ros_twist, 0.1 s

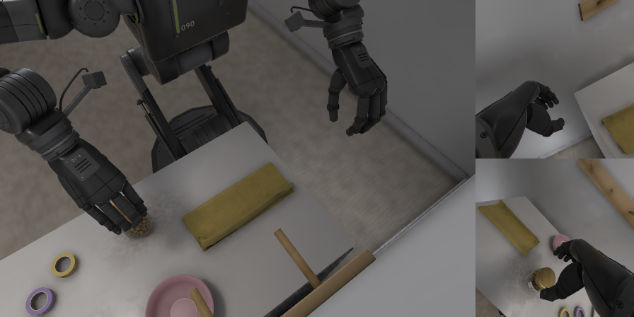R 402 -352 140, 0 0 -100, 97 25 0, 78, tips 15 0 125, 21 93 126, 4 92 125, -13 93 121, -28 95 107. L 518 59 171, 19 -23 -95, -98 1 -20, 32, tips 15 -24 124, 21 -71 125, 4 -71 125, -12 -72 121, -28 -74 109. Camera 725 -305 660, -45 27 -85, 57 82 -3

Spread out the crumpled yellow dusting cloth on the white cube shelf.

right_twist: {linear: {x: 0.062, y: 0.038, z: -0.006}, angular: {x: 0.03, y: -0.02, z: -0.13}}
right_gripper: {position: 0.059}
right_thumb: {thumb_x: 0.001, thumb_y: 0.018, thumb_z: 0.001}
right_index: {index_x: 0.000, index_y: -0.030, index_z: 0.000}
right_middle: {middle_x: 0.000, middle_y: -0.032, middle_z: 0.000}
right_ring: {ring_x: 0.000, ring_y: -0.035, ring_z: 0.000}
right_little: {little_x: 0.001, little_y: -0.025, little_z: 0.005}
left_twist: {linear: {x: 0.008, y: -0.058, z: -0.032}, angular: {x: -0.01, y: 0.11, z: -0.01}}
left_gripper: {position: 0.030}
left_thumb: {thumb_x: 0.001, thumb_y: 0.032, thumb_z: 0.004}
left_index: {index_x: 0.000, index_y: 0.000, index_z: 0.000}
left_middle: {middle_x: 0.000, middle_y: 0.000, middle_z: 0.000}
left_ring: {ring_x: 0.000, ring_y: 0.000, ring_z: 0.000}
left_little: {little_x: 0.000, little_y: 0.000, little_z: 0.000}
